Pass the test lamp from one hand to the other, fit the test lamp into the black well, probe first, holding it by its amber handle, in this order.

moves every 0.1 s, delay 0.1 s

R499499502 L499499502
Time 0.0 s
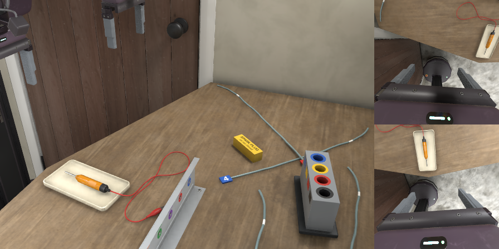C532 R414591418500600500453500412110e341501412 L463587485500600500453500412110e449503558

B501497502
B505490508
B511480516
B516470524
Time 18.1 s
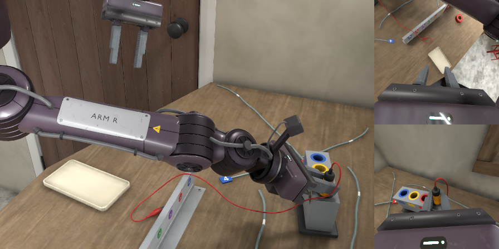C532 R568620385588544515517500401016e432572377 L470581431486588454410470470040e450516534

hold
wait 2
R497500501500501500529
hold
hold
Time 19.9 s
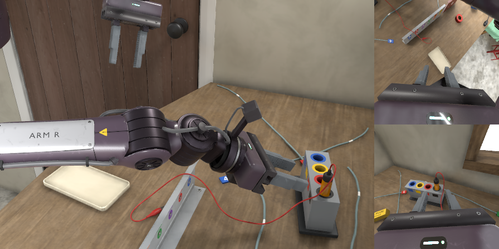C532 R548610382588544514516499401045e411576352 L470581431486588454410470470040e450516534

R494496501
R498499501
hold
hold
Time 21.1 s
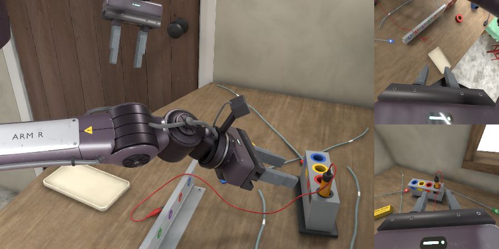C532 R545609382588544514516500401045e410576351 L470581431486588454410470470040e450516534

hold
hold
hold
hold
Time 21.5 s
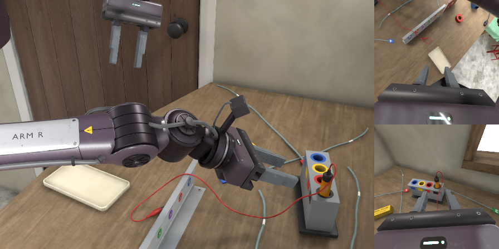C532 R545609382588544514516500401045e410576351 L470581431486588454410470470040e450516534

hold
hold
hold
hold
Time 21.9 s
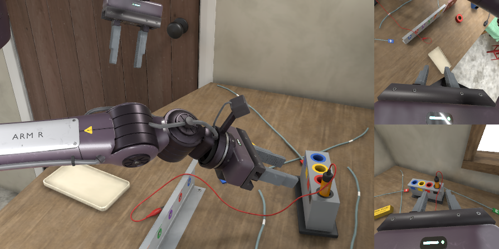C532 R545609382588544514516500401045e410576351 L470581431486588454410470470040e450516534

hold
hold
hold
hold
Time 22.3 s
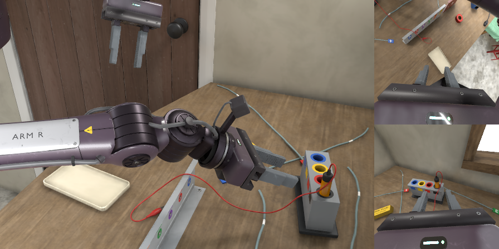C532 R545609382588544514516500401045e410576351 L470581431486588454410470470040e450516534

hold
hold
hold
hold
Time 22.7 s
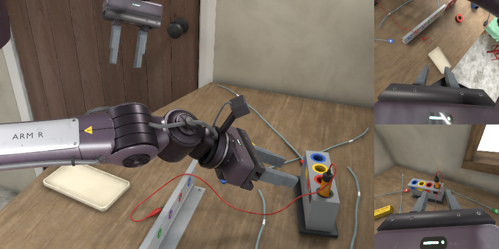C532 R545609382588544514516500401045e410576351 L470581431486588454410470470040e450516534

hold
hold
hold
hold
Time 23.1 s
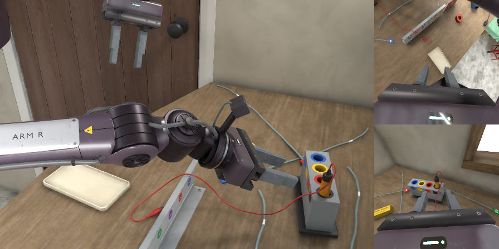C532 R545609382588544514516500401045e410576351 L470581431486588454410470470040e450516534

done
